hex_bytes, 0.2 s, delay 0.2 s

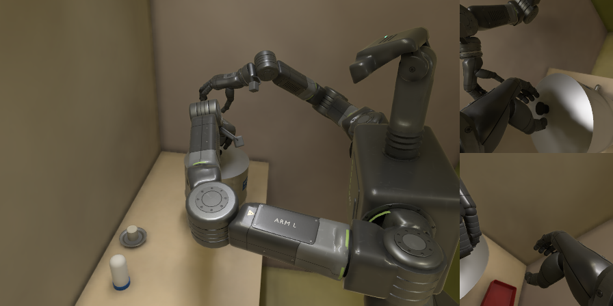R -33 500 1081, -29 94 18, -95 -31 9, 53, tips 15 13 124, 21 81 125, 4 81 125, -12 82 122, -28 84 109. L -11 568 912, -22 94 26, -59 8 -80, 48, tips 15 -15 124, 21 -79 125, 4 -78 125, -12 -79 122, -27 -81 109. Base. Camera 854, 2 54 84, 100 -4 0

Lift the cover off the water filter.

80080080080080080071A8008008008008008008008008008008008008008008008007FF823800800800800800800800800800800800800800800800800800800800800800800
